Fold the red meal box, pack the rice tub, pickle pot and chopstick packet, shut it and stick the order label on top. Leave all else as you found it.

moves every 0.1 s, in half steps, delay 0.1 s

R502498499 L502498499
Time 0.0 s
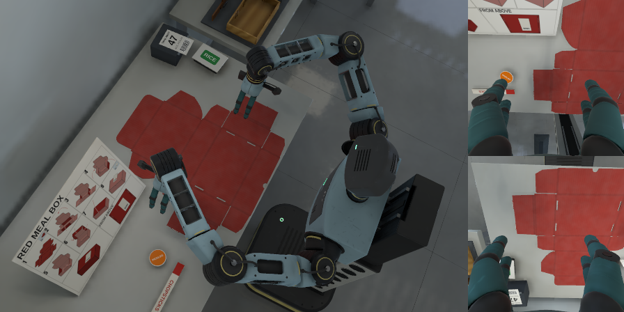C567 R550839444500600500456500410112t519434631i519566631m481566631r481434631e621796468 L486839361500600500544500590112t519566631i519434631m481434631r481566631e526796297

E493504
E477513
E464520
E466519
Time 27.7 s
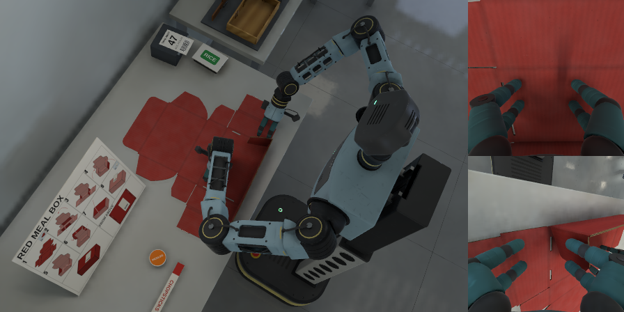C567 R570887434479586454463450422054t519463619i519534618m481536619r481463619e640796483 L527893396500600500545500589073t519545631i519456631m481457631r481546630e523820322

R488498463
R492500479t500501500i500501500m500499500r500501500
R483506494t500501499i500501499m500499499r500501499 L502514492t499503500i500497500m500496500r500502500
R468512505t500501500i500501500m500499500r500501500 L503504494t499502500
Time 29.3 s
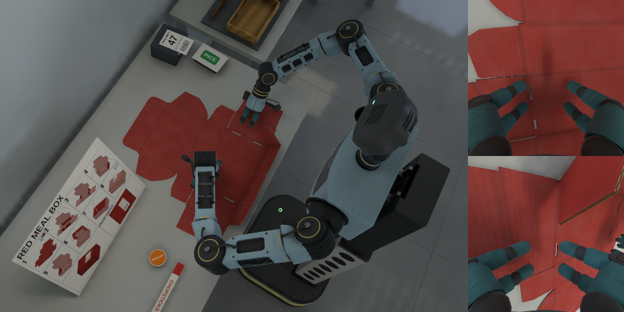C567 R554889445480587454466450420036t519473612i519526611m481526612r481474612e629800481 L516886387509599513548484586058t519538625i519464625m481464624r481536624e522816306

R455498538504488500500t500499500i500501500m500501500r500499500 L447506452521510488500t500495494i500505494m500505494r500495494
R457500537504488500500 L447506452521510488500t500493494i500506494m500506494r500493494
R457498537504486500500t500503498i500496498m500496498r500504498 L450504453519510489500t500494495i500506495m500506495r500494495
R457498537504486500500t500502499i500498499m500499499r500501499e444508475 L450504453520510491500t500495496i500505496m500505496r500495496
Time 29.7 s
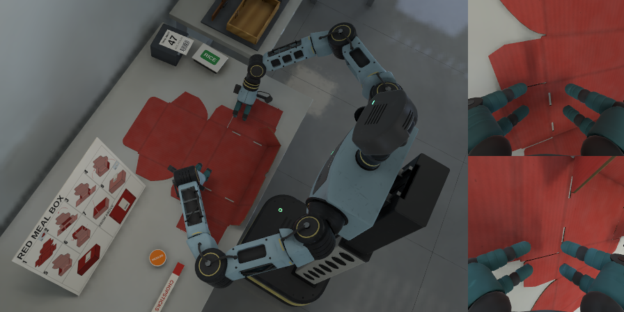C567 R547889452484588455472452417037t519473611i519527611m481526611r481474611e622802479 L507887380517596524551471581047t519531615i519468616m481468616r481532616e522814297

R455498538504486500500t500503499i500495498m500495498r500505498 L448504454522510490500t500497496i500504496m500503496r500497496
R458498536504488500500t500500499i500501500m500501500r500499500 L451506455519510489500m500503497r500497497
R470498524t500499500i500501500m500501500r500499500 L466504469514506492500t500498498i500502497r500498497
Rt500499500 L483502482i500501499m500502499r500498499
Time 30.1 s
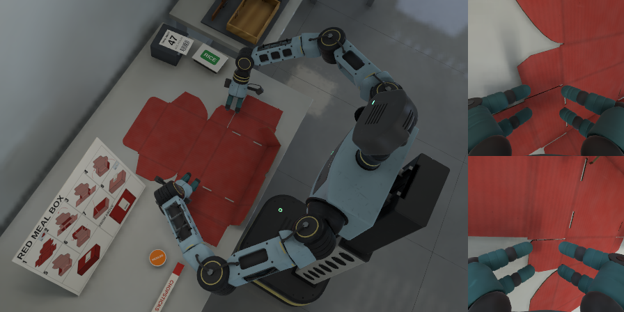C567 R540889458489589455478454414031t519476609i519523609m481523609r481477609e614804475 L499888373525591533553458573037t519526610i519473612m481473611r481527611e524814293

R498498504500498500500m500501500 Lt500495498i500507497m500507497r500493497
Lt500499499i500502499m500502499r500498499
R503500501 Li500500499m500500499r500501500
Lt500502501r500503501
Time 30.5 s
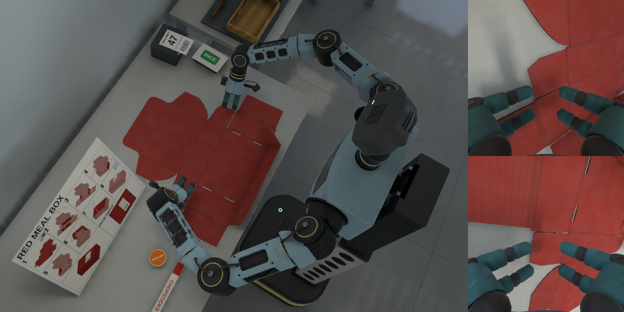C567 R538889460490589455480454413033t519475609i519525610m481525610r481475610e611804473 L496889371527589536554455571029t519523609i519477609m481478609r481522609e524814292

hold
hold
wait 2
R506498499
L503500501
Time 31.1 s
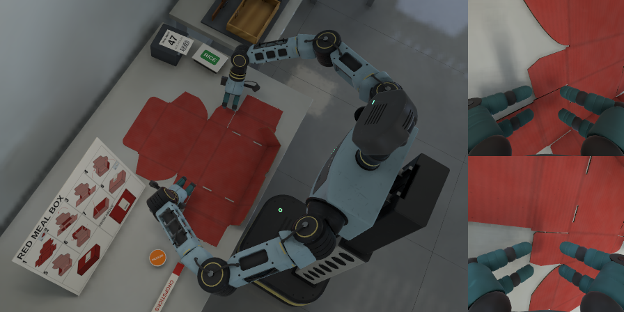C567 R538889460490589455480454413033t519475609i519525610m481525610r481475610e611805473 L496889371527589536554455572033t519525610i519475609m481475609r481525610e524814292

hold
R504498500
hold
hold
R503518501 L500518500500502500500
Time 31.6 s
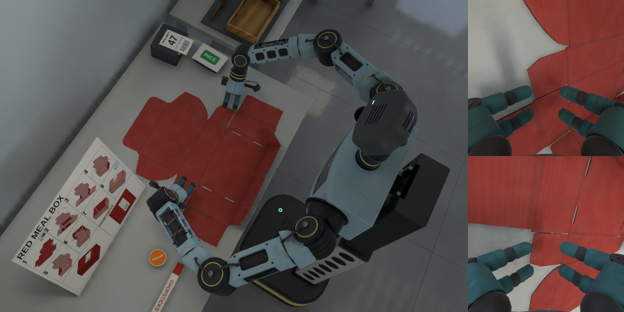C567 R538889460490589455480454413033t519475609i519525610m481525610r481475610e612804474 L496889371527589536554455572033t519525610i519475609m481475609r481525610e524814292

R503536501 L501536502
R503542498 L502544503
R500536493 L504538507
R497522488 L507524512
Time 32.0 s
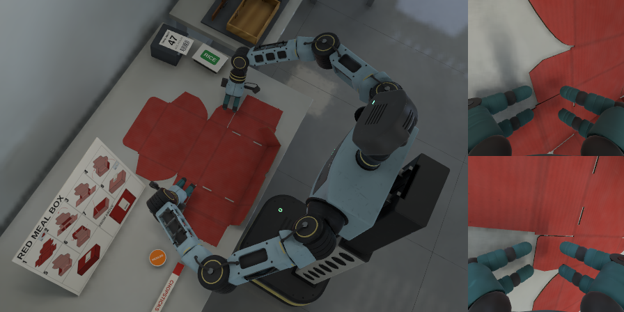C567 R538894460490589455480454414033t519475609i519525610m481525610r481475610e610808471 L496894371528589536554455571033t519525610i519475609m481475609r481525610e525817295

R494510482 L509510516
R494502482 L509500516
R495498484500502500500 L508496514
R497488488498502501500 L507486512502500499500i500500501
